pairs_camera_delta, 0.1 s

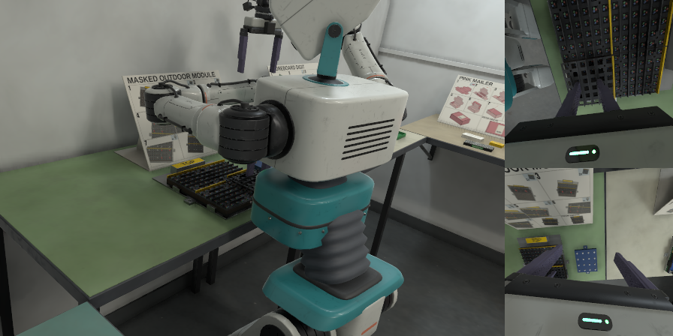R 17 -339 1462, -13 92 38, 79 -13 59, 128. L 13 22 1258, -13 92 38, -76 -33 56, 41. Base. Camera 551, 13 -92 -38

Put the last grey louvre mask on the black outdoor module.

R: position x=+0 y=+0 z=+0 | L: position x=+0 y=+3 z=+1 rotation rx=+0.1 ry=+0.1 rz=-0.1 grip=-13
